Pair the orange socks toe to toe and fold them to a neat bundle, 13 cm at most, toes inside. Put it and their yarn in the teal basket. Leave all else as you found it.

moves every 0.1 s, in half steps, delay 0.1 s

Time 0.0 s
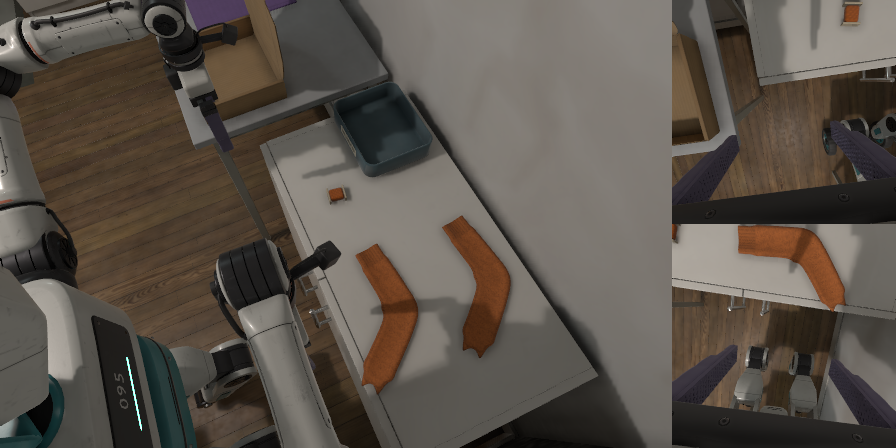C564 R475666284500600500541500409128e498617214 L429671391500600500542500409128e357610370

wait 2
L497502500500496500500
L493504501499492499500
L490506504497486497500
L487510504496480496500
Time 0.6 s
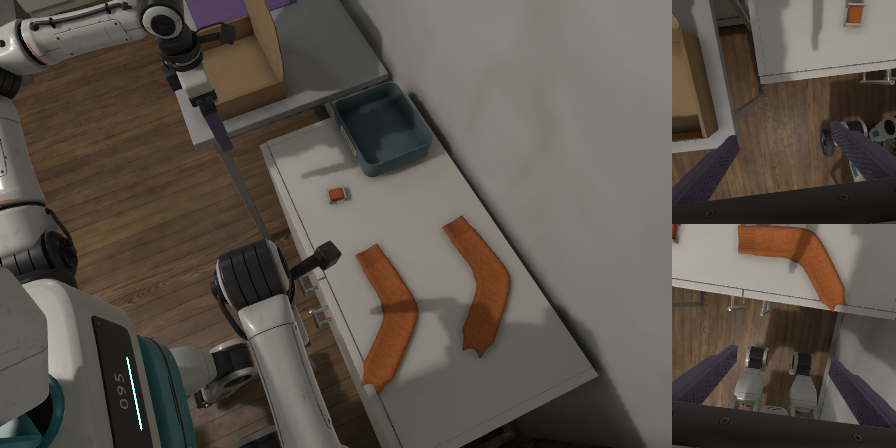C564 R475666284500600500541500409128e498617214 L427671391501600499547498412128e355612370

L484514501494476497500
L484516498493472496500e477526502
L486520497490468495500
L488524493490466495500
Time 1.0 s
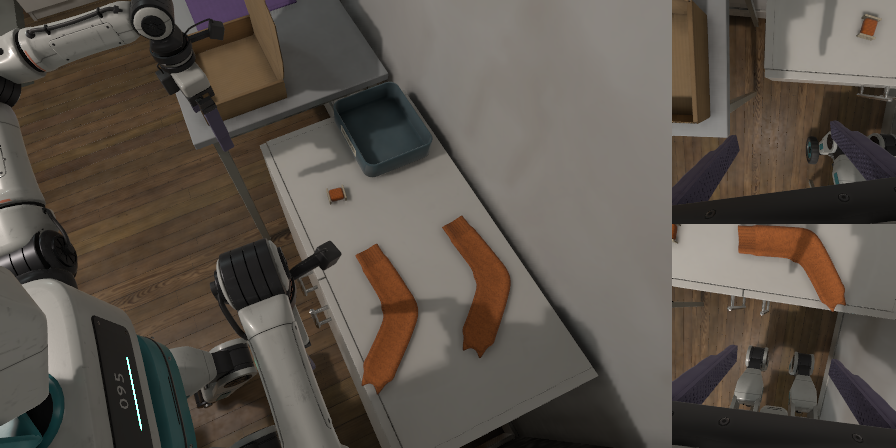C564 R475666284500600500541500409128e498617214 L424675391506600494565492424128e350618371

L493530487489464497500
L503532480486464497500e490554510
L512532475485464495500e494564511
L521532470484466498500e502560511
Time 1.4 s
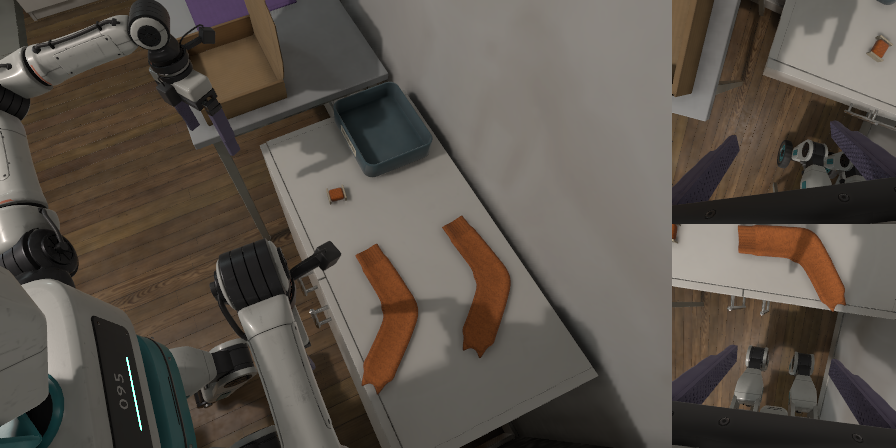C564 R475666284500600500541500409128e498617214 L425682387512598487582483446128e347630372

L528528463483468499500e514558515
L537526457484470501500
L547520453486472500500e531556515
L553514448487476501500e539548515
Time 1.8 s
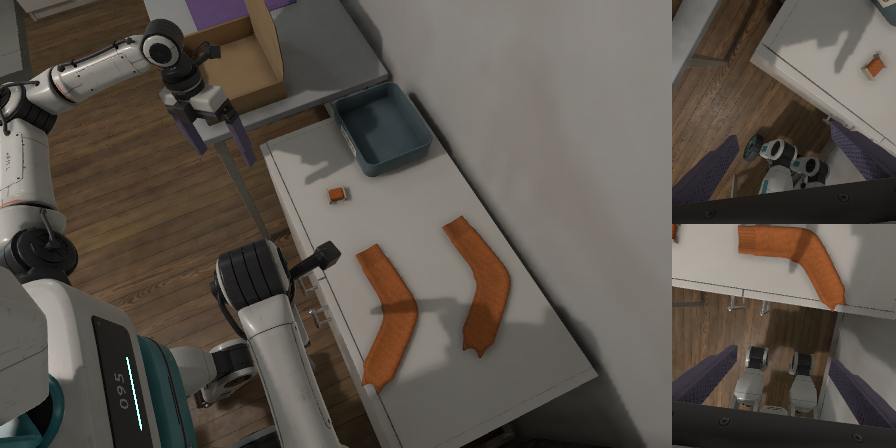C564 R475666284500600500541500409128e498616214 L433687378516596479592477469128e352643375

L556506445490478504500e546538514
L557500444493480504500e553526513
L556494445496482504500e555516512
L553490448499484501500e555510509
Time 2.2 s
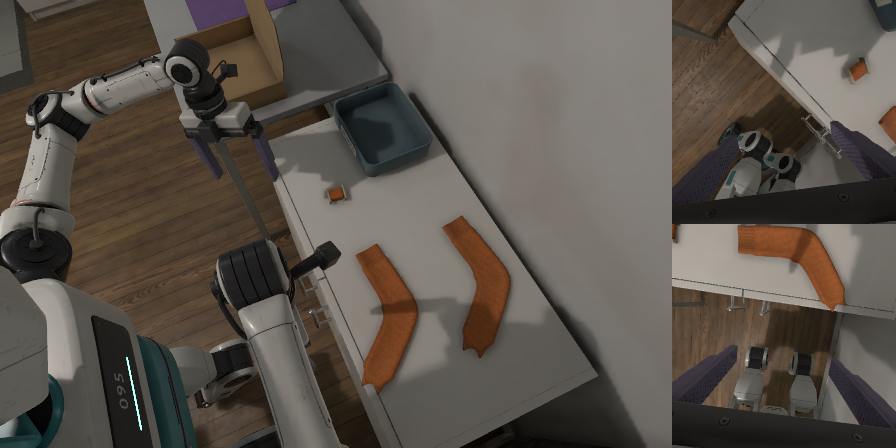C564 R475666284500600500541500409128e498617214 L445688366517596476597479485128e364649378

L548486449501486501500e558506506
L544484453503488503500e552498506
L540482457504488502500e552492503
L535480462504488502500e548490502
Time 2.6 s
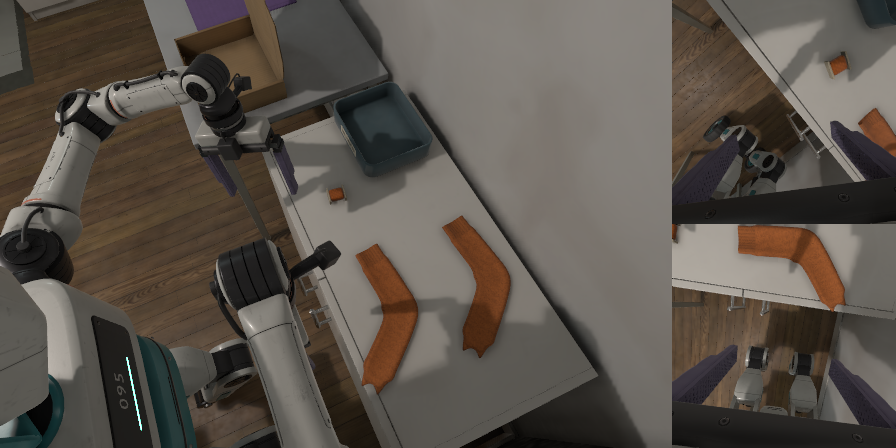C564 R475666284500600500541500409128e498617215 L455684356517596480598482494128e376650380

L528482468506490500500e537484501
L522486474506492500500e533484500
L518486478506494500500e527486499
L513488485506496500500e521488499
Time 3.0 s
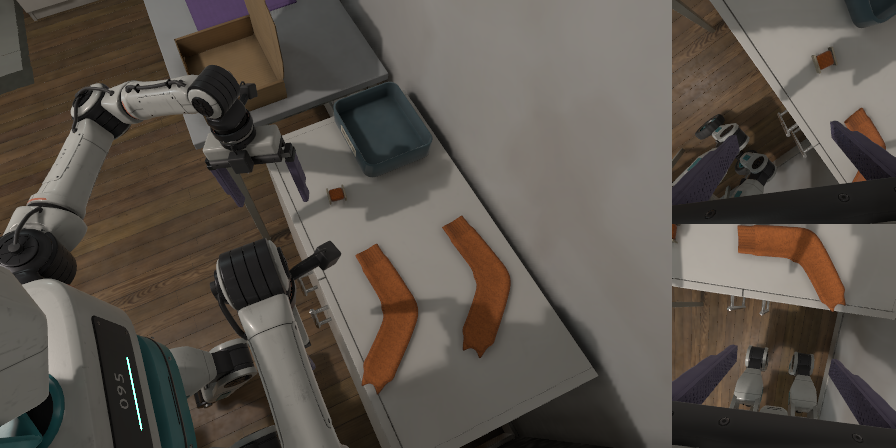C564 R475666284500600500541500409128e498616214 L460681349517597485599483500128e384646380

L507494490503498500500e513492499
L504496496500498500500
hold
hold
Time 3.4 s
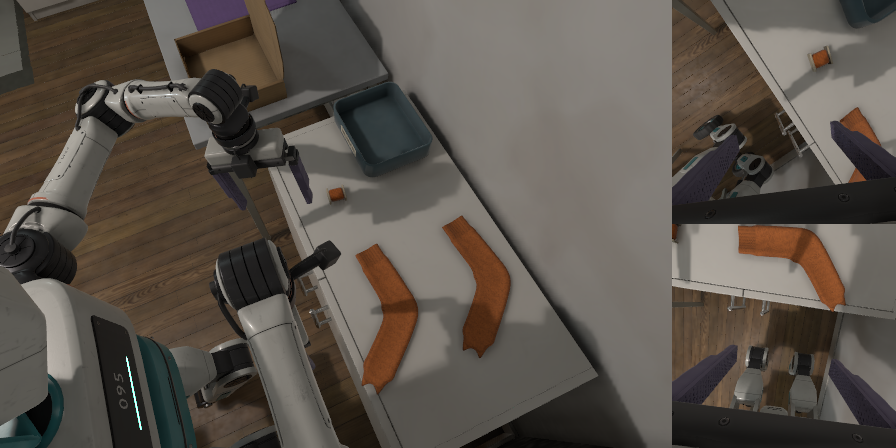C564 R475666284500600500541500409128e498616214 L462680348517598487599483502128e386645380

hold
R513508496499522499491e496482487 L513502493500500500494
R526516492499546499481e495474480 L524504488500500503485
R531518490500558497500 L535504481
R531518490499560496471 L540504479498502504473
